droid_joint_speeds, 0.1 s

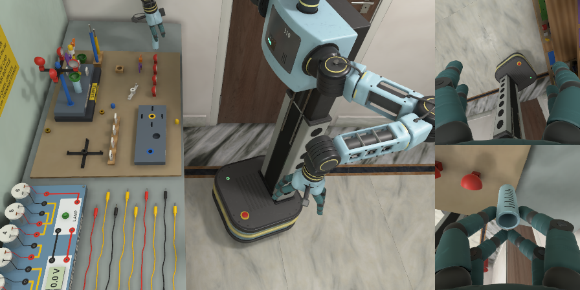R joints 96 76 -121 77 -83 78 -90, 396 -529 120, -21 0 -98, -2 -100 0, 22, tips 19 -19 131, 19 20 131, -19 6 130, -19 -6 130. L joints 75 124 -80 130 -85 83 -33, 251 469 239, 0 0 -100, 77 -64 0, 112, tips 19 66 131, 19 -66 131, -19 -66 131, -19 66 131. Torso joints 820. Base. Camera 727 839 1139, -28 -55 -79, -93 36 8

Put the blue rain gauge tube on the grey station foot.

[0.05, 0.03, 0.07, 0.04, -0.03, 0.12, 0.02, 0.93, 0.000, 0.000, 0.000, 0.000, 0.000, 0.000, 0.000, 0.000, 0.000, 0.000, 0.000, 0.000, 0.00, -0.02, 0.00, -0.01, 0.00, 0.00, 0.01, 0.00, 0.000, 0.000, 0.000, 0.000, 0.000, 0.000, 0.000, 0.000, 0.000, 0.000, 0.000, 0.000, 0.000, 0.000, 0.000, 0.00]
